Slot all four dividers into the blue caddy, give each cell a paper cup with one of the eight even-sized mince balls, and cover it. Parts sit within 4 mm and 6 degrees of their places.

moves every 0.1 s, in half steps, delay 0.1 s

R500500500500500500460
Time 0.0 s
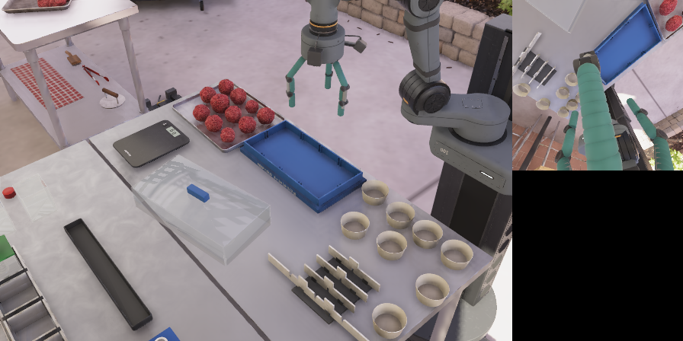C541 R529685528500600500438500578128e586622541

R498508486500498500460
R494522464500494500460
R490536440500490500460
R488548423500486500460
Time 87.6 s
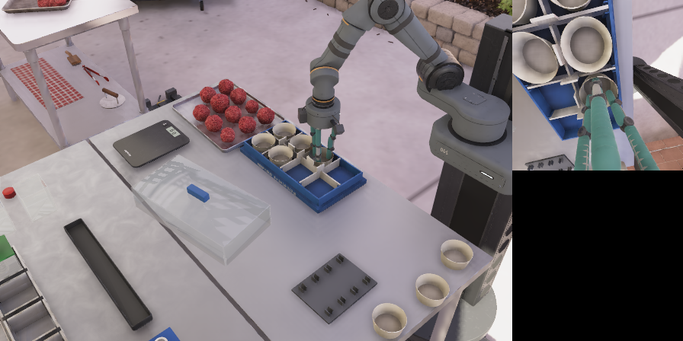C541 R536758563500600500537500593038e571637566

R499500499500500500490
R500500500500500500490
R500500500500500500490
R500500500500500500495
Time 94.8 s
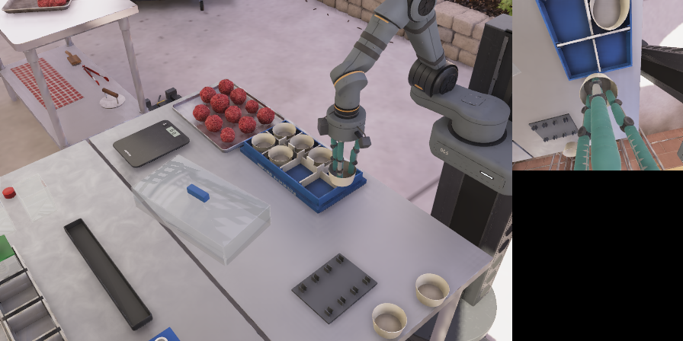C541 R544740527501600500537500593038e584628548

R418490570
R418492567
R426506562
R439522552
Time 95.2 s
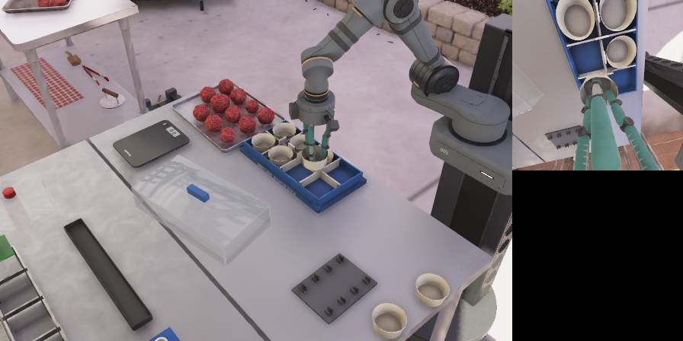C541 R527738543501600500537500593038e575632554

R458536534
R476548518
R490554507500500503500
R497556503
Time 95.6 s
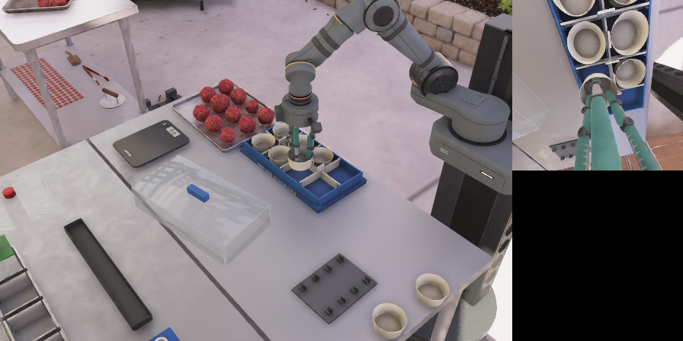C541 R519747550501600500537500593038e566638557

R500552500
R501546499
R501526499
R500508500
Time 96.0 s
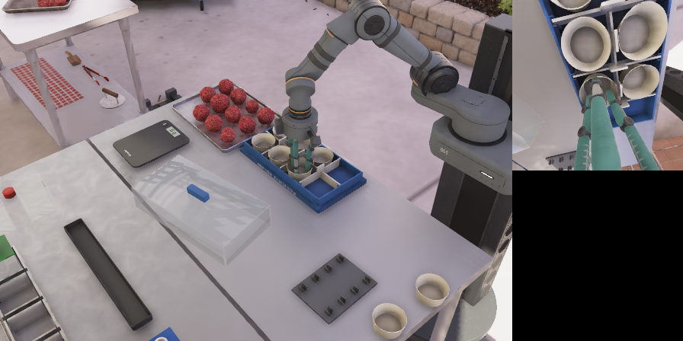C541 R519758550500600500537500593038e561643556

R500500500
hold
R500500500500500500490
R500500500500500500490
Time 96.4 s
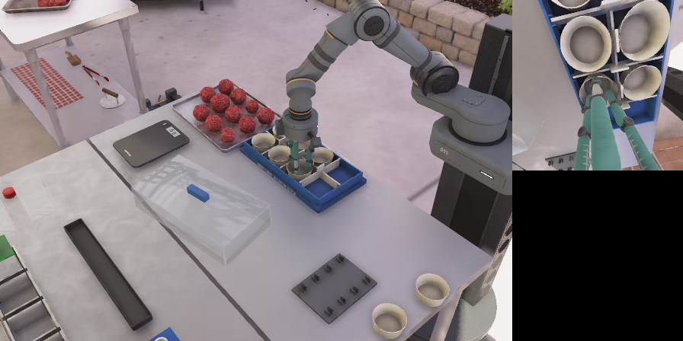C541 R519758550500600500537500593038e560644556

R500500500500500500490
R500500500500500500495
R500496500
R501472499
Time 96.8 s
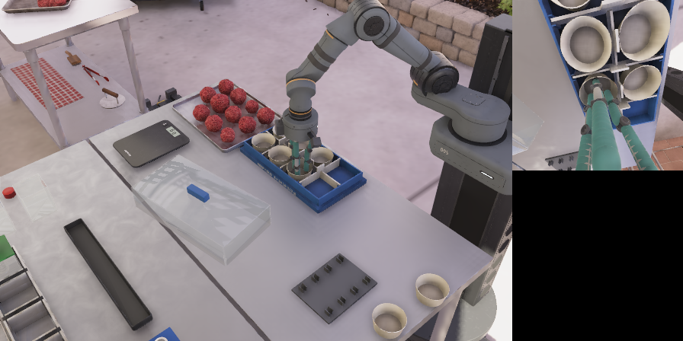C541 R519758550500600500537500593026e560644556

R506446492e530476502
R522442465
R543452437
R554474415
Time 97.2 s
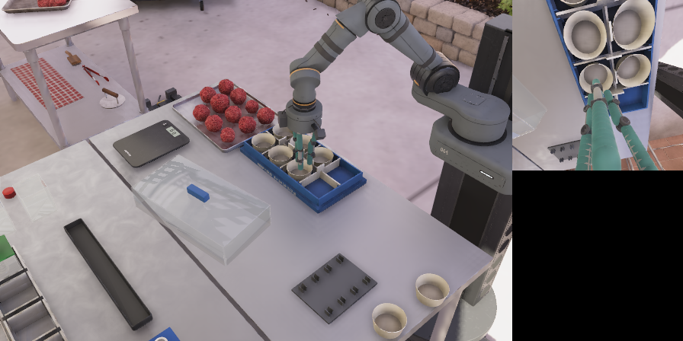C541 R522748545499600500537501593026e566639556

R560494407
R562502408
R562502408
R562502408
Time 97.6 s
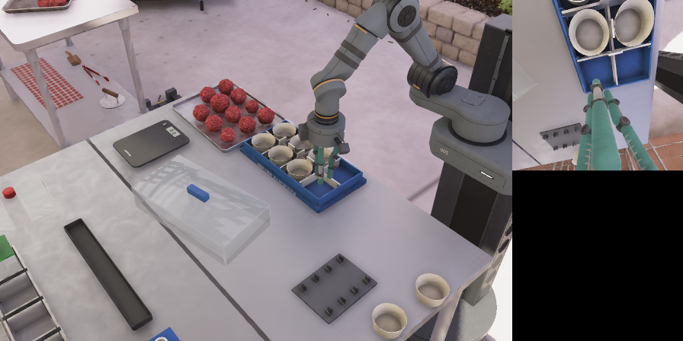C541 R535746525499600500537500593026e574634546

R562502408
R562502408e522502451
R562502408e524506452
R562502408
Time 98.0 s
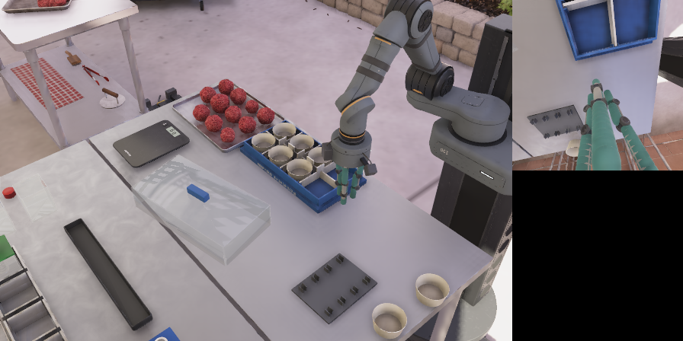C541 R548747504499600500537500593026e579632535

R560500407
R560502407
R562502408
R562502408
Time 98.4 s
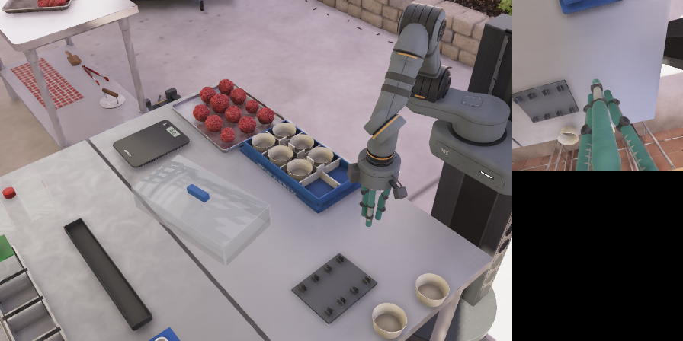C541 R562747483499600500537500593026e584633522

R562500408499500499500
R562502408
R562502408
R562502408
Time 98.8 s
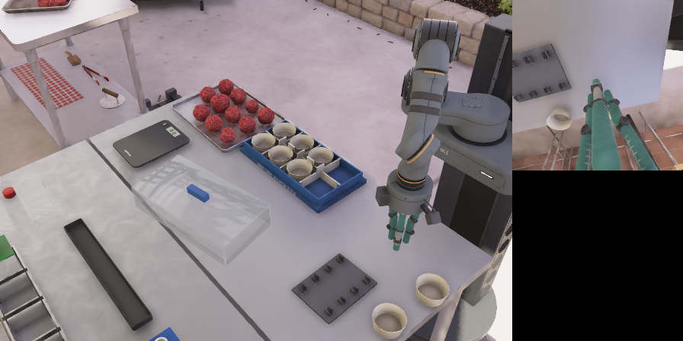C541 R575747463500600500537500593026e588636508

R559502411
R553508416
R546518429
R528532457
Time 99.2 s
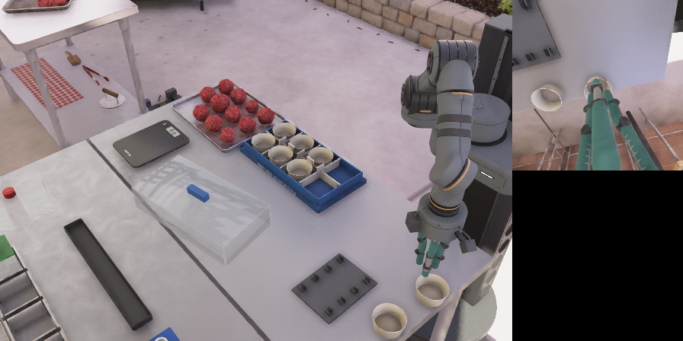C541 R588749444500600500537500593026e594640493

R512540483
R501528499
R499510501
hold
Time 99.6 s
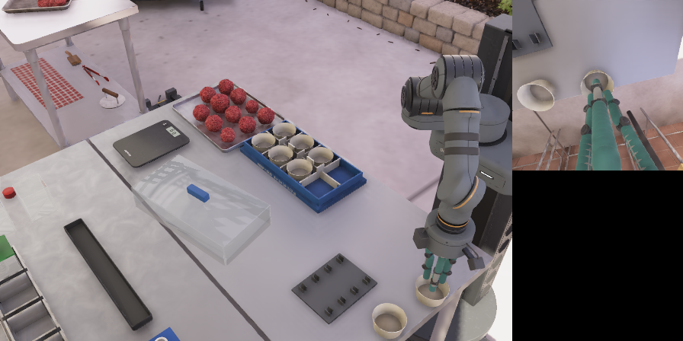C541 R590755440500600500537500593026e595645485

hold
R500514500
R500530500
R499536499
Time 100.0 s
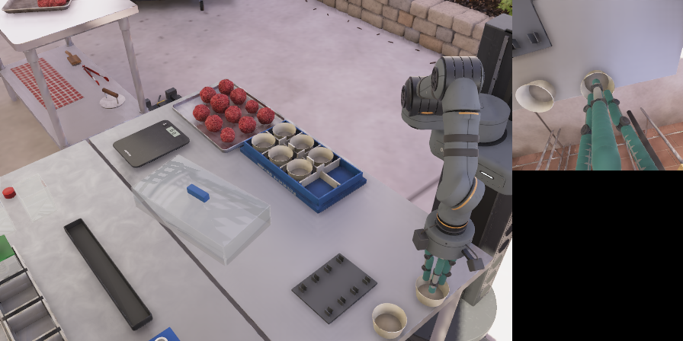C541 R590757440500600500537500593026e595646485

R499530499500500500513
R499518499
hold
hold
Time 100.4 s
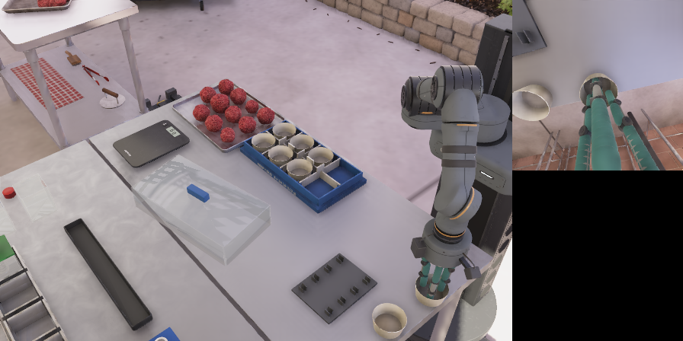C541 R590763440500600500537500593036e595649483

R500496500
R500474500
R500450500
R500440500e501476527
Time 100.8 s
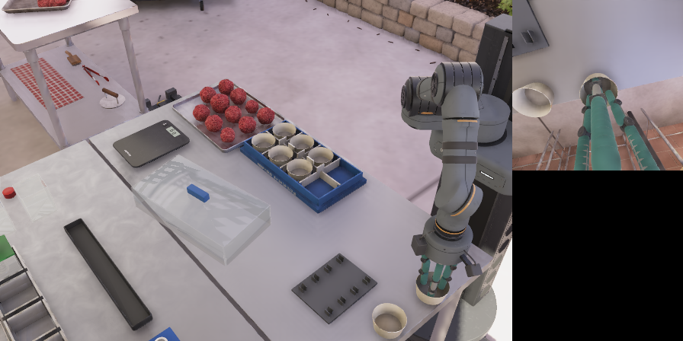C541 R590759439500600500537500593038e595648484

R501446501
R500468500
hold
hold
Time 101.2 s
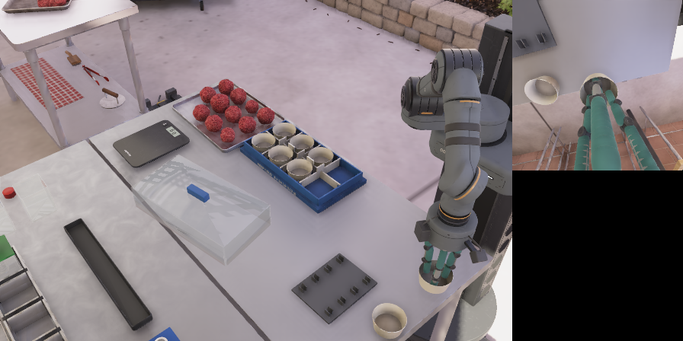C541 R590749440500600500537500593038e595643488

R500500500
hold
hold
hold
R490498524
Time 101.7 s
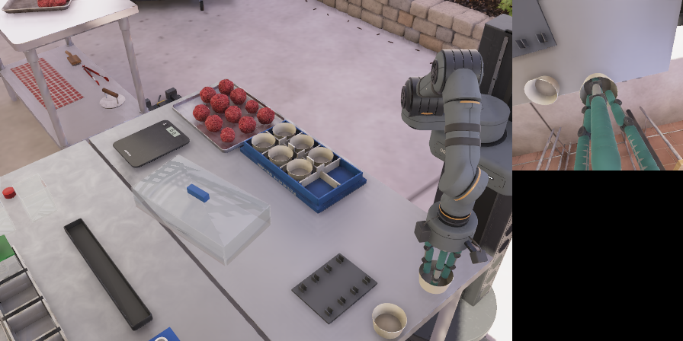C541 R590749440500600500537500593038e595643488

R480496552
R471492577
R465490591
R461492598
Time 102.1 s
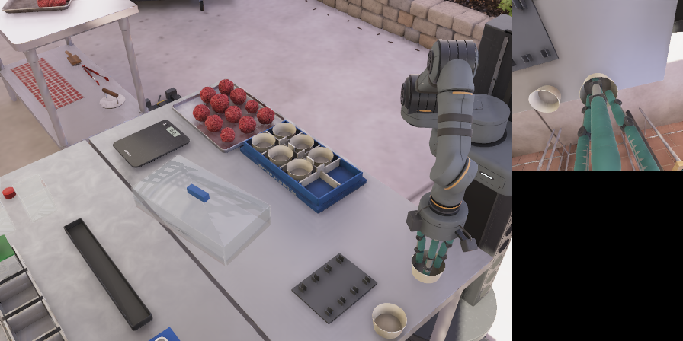C541 R586749449500600500537500593038e594640496

R461492598
R462492597
R462492597
R462492597
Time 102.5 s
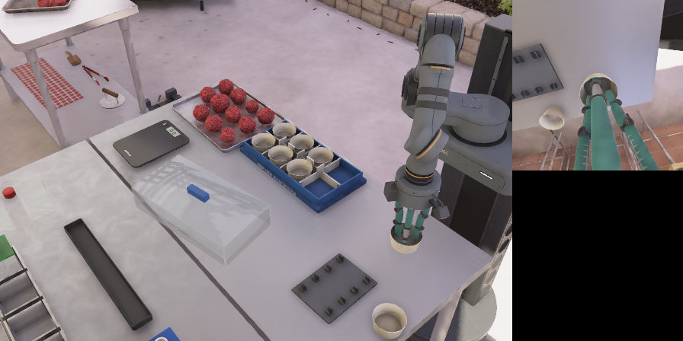C541 R578747471500600499537501593038e591633513

R462490597
R462490597
R459492597
R461492598
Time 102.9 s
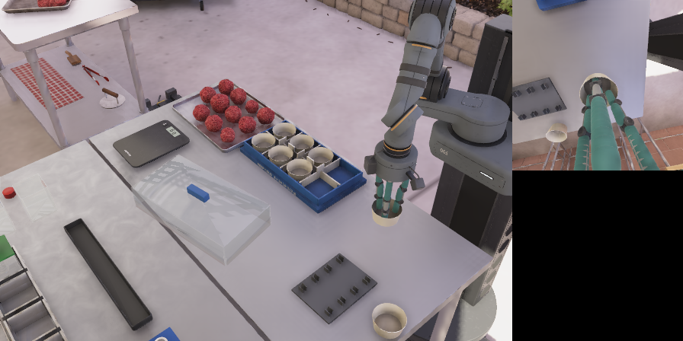C541 R570745492500600499537501593038e590629529

R462492597
R462492597
R461492595
R459492597
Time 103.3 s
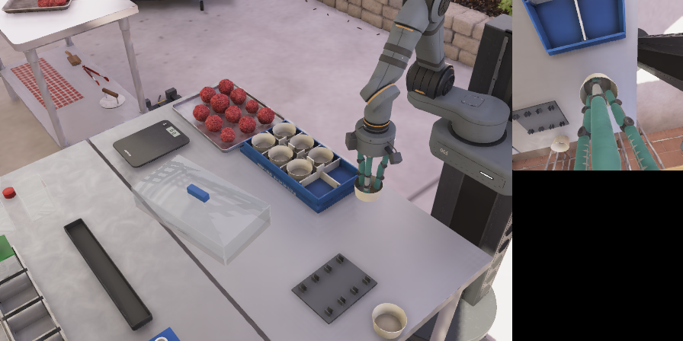C541 R562743514500600499537501593038e590626543

R462494597
R464498595
R465504585
R473522562
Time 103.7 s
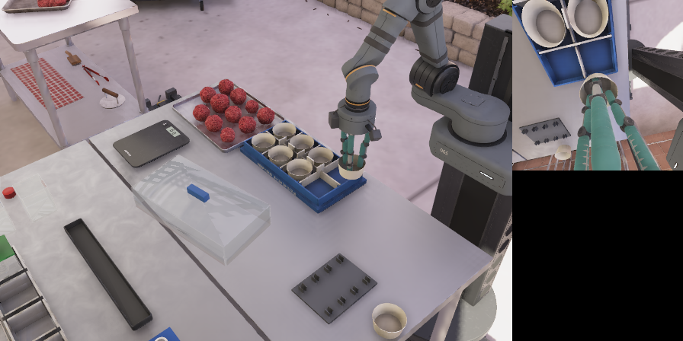C541 R554742535500600499537501593038e590626554

R484540538e476520512
R492548518
R498552507
R499552499
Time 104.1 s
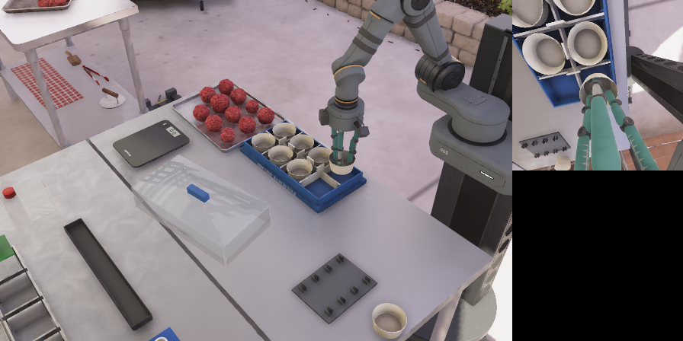C541 R550749546500600500537500593038e584630558

R499544499
R500524500
R503508500
R501500499
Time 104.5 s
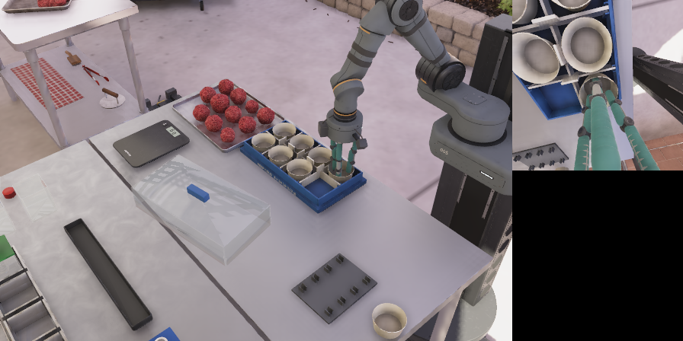C541 R550758546500600500537500593038e578634555

hold
hold
hold
R500500500500500500490
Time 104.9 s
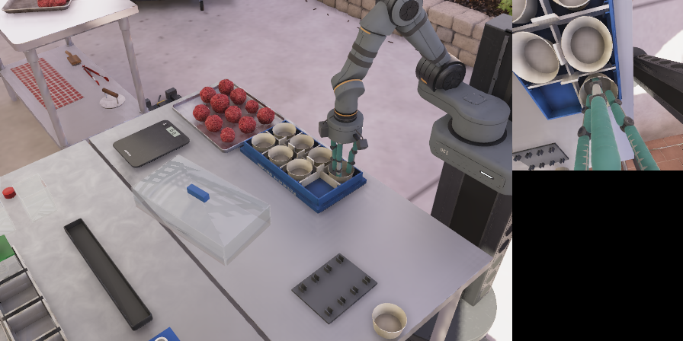C541 R550758545500600500537500593038e578634555

R500500500500500500490
R500500500500500500490
R500500500500500500493
hold
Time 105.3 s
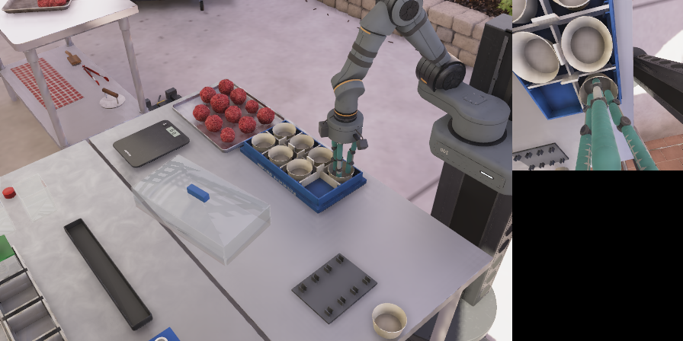C541 R550758545500600500537500593026e578634555

hold
R500486500
R499460499
R502452476
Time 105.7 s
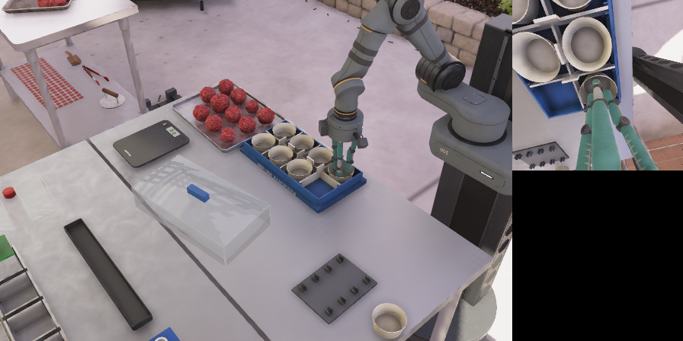C541 R550754545500600500537500593026e581632556

R507466435
R508484404
R508494393
R510496394
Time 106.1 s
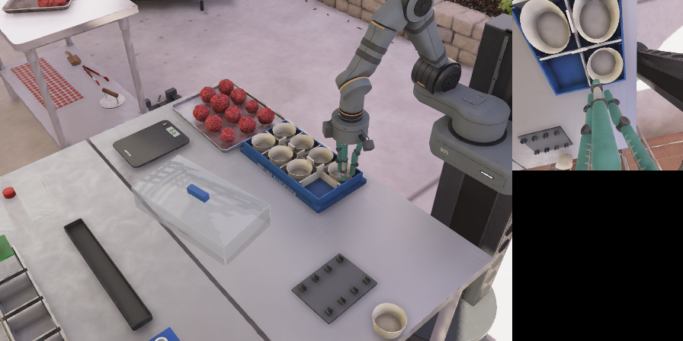C541 R551749530500600500537500593026e583630550

R511498396
R510498394
R511500393
R511498393e496518438
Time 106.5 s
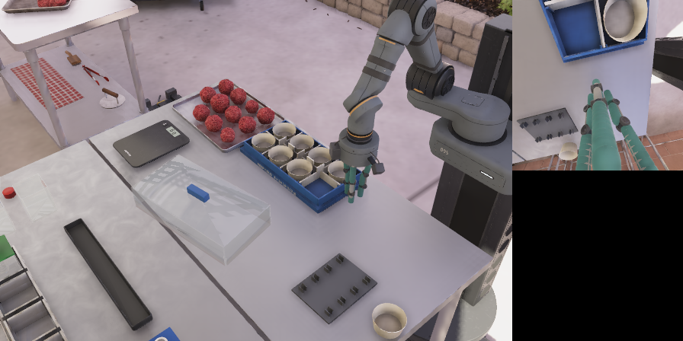C541 R553749507500600501537499593026e581631536

R510498394
R510498397
R508500396
R508500393
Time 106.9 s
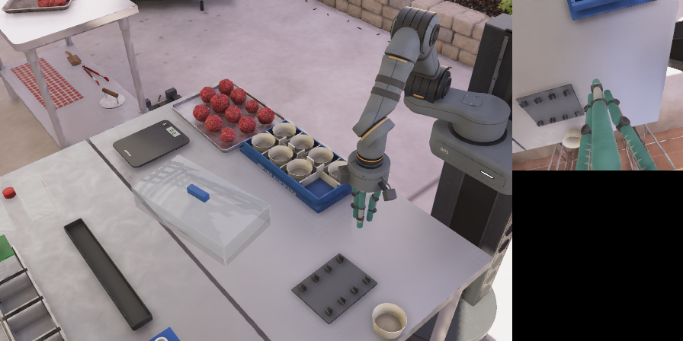C541 R555748484500600501537499593026e580635521

R510498394
R510498394
R508498396
R510498394
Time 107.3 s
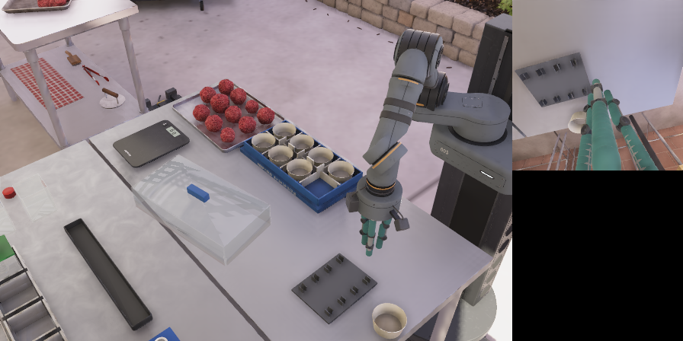C541 R557748460500600501537499593026e579640504

R510498394
R510500394
R510500394
R509504403
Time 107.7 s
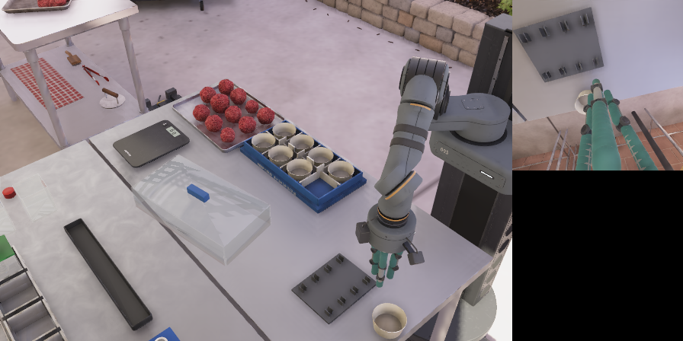C541 R559748437501600501537499593026e579647486

R508510412
R506522436e503544451
R502538468e499538473
R499536493
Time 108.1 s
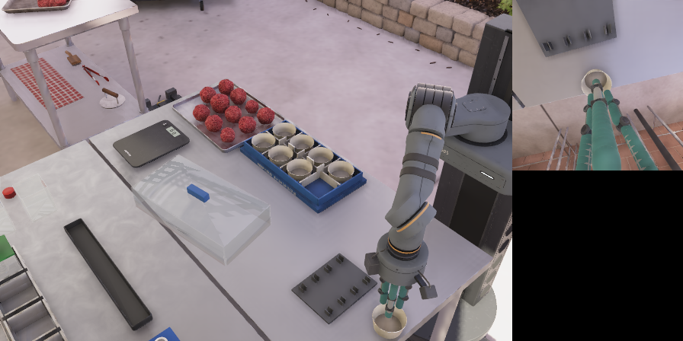C541 R560751420500600501537499593026e579656471

R500516500
hold
R500500500
hold
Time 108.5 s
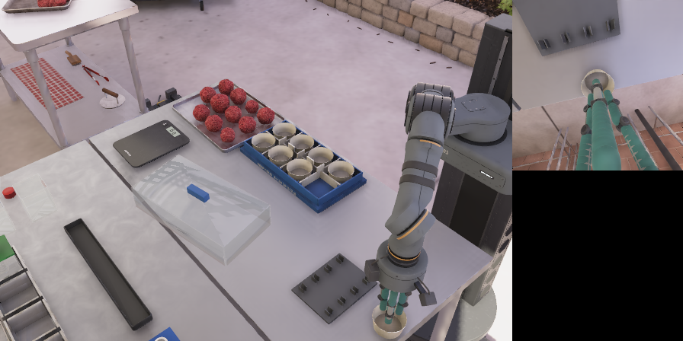C541 R560755420500600500537500593026e579658470

R499508501
R501522501
R503532500
R503534497
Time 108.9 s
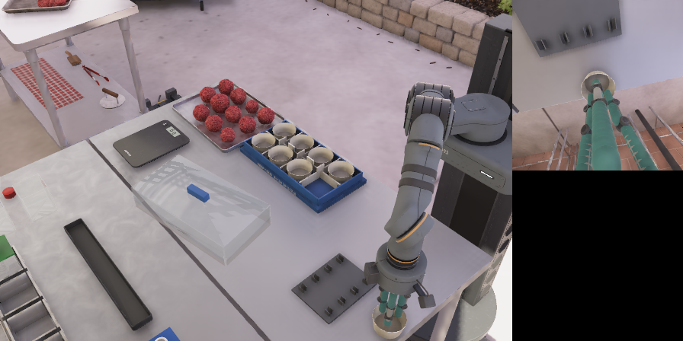C541 R560758420500600500537500593026e579659470

R501526499500500500513
R501512499
R501502501
hold
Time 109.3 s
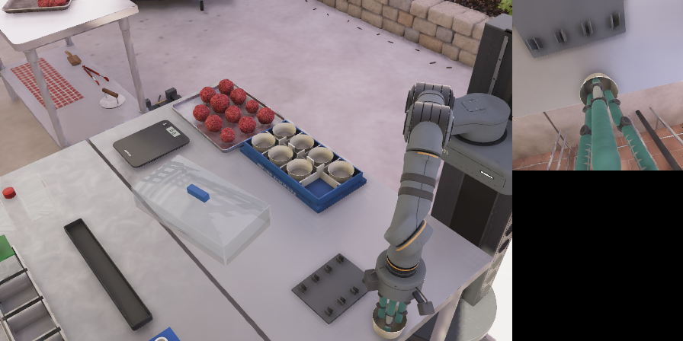C541 R560763419500600500537500593032e579662468

hold
hold
R500486500
R500460500
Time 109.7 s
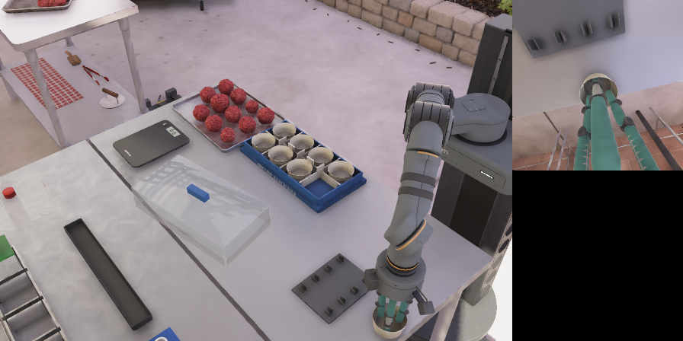C541 R561762420500600500537500593037e579662469

R500444500
R500440500
R500456500
R500480500
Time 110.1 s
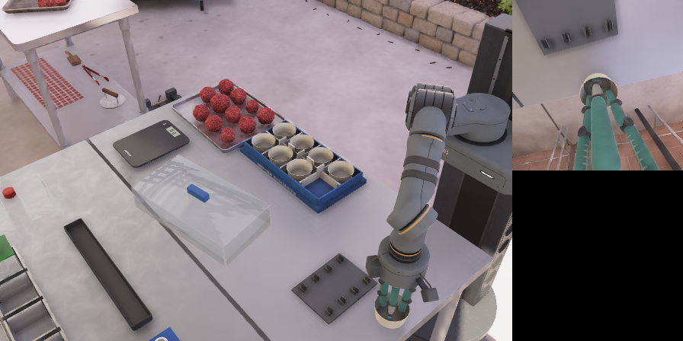C541 R560751420500600500537500593037e580656471

hold
hold
R494500522
R486498552
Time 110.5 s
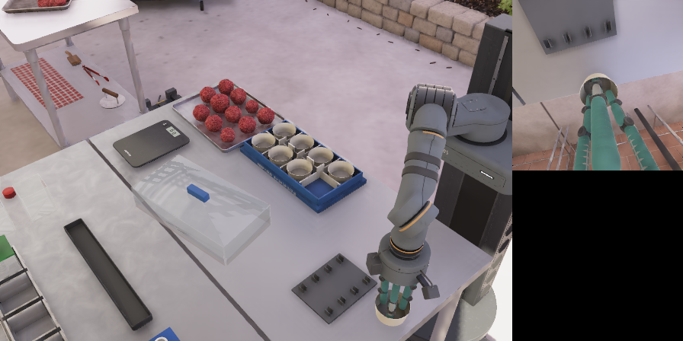C541 R560750420500600500537500593037e580655471

R478494579
R475492596
R475494601
R473494600
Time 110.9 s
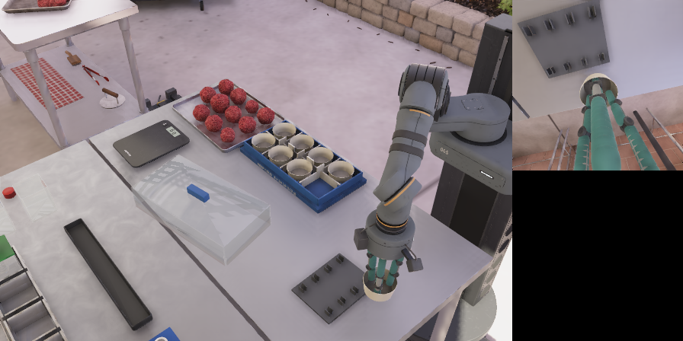C541 R556748438500600500537501593037e578649484

R473494600e490478576
R472496601
R473494603
R473494600
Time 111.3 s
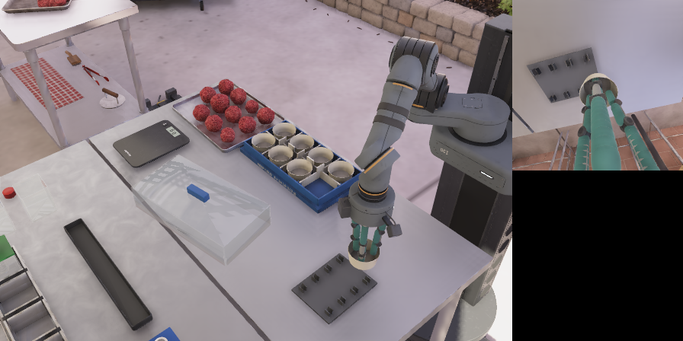C541 R550747460499600499537501593037e576643501

R473494600
R472496601
R473496600
R473494600
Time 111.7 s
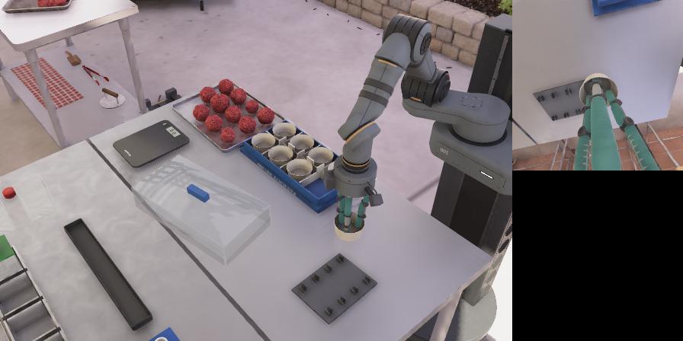C541 R544746485500600499537501593037e575637520

R472494601
R473494603
R473494600
R473496600
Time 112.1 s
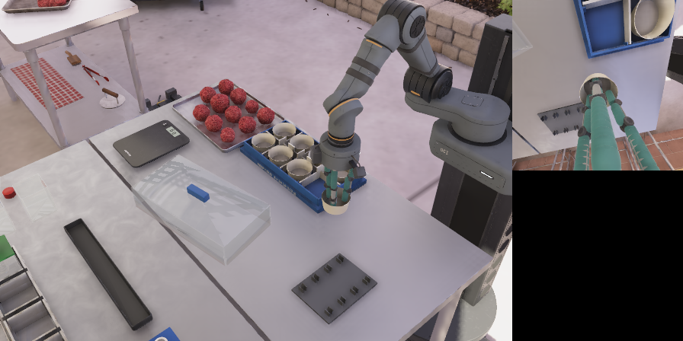C541 R538745508500600499537501593037e574633535

R473496600
R475496596
R478508579
R484524556e489516529
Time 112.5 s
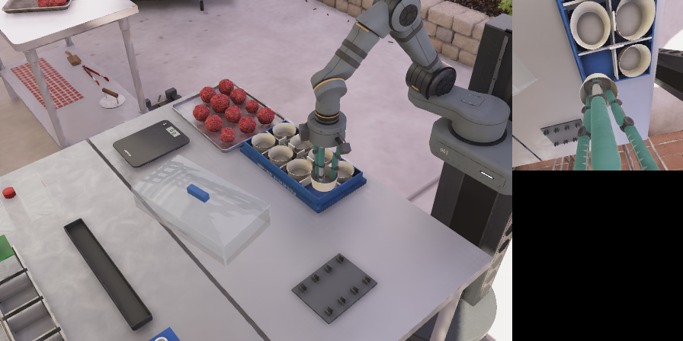C541 R533744526500600500537500593037e574632544

R492542530
R498550510
R500550500
R500544497
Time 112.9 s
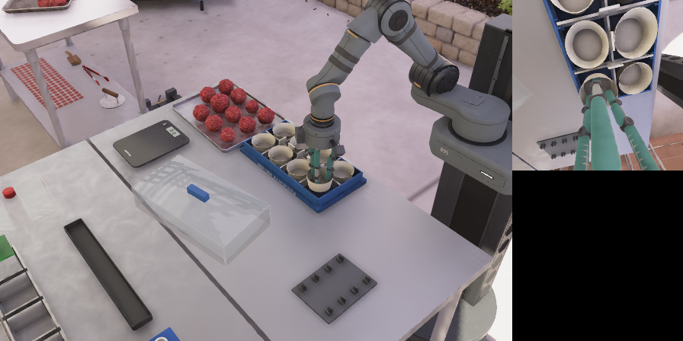C541 R532754532500600500537500593037e570637548

R501526499
hold
R500500500
hold
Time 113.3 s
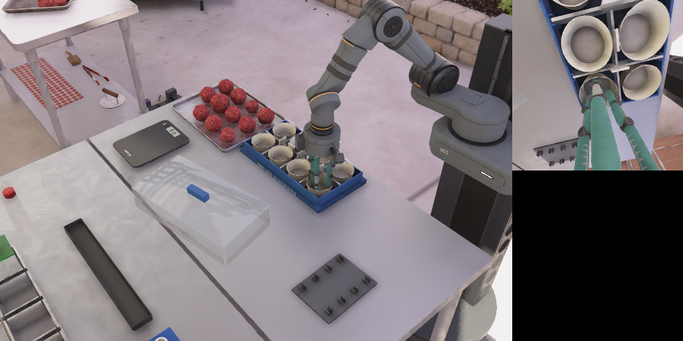C541 R532758532500600500537500593037e567640546

R500500500500500500490
R500500500500500500490
R500500500500500500490
R500500500500500500495
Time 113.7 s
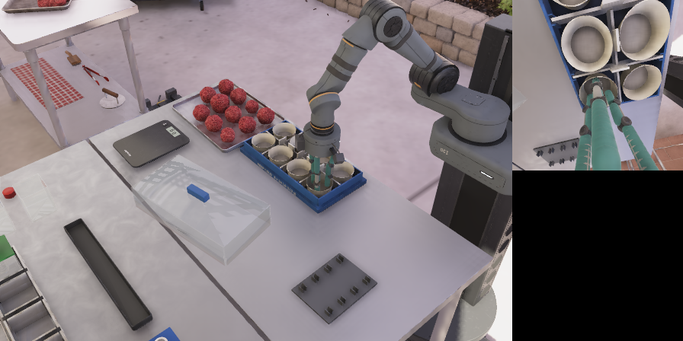C541 R532758532500600500537500593028e567640546

hold
hold
R500484500
R500466500
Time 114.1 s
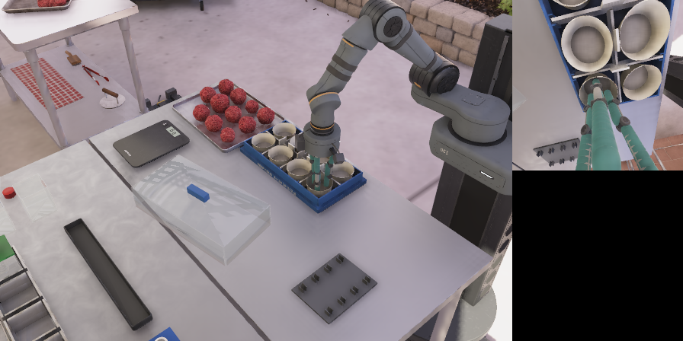C541 R532758532500600500537500593026e567640546

R500450500
R500442500
R500450500
R500464500
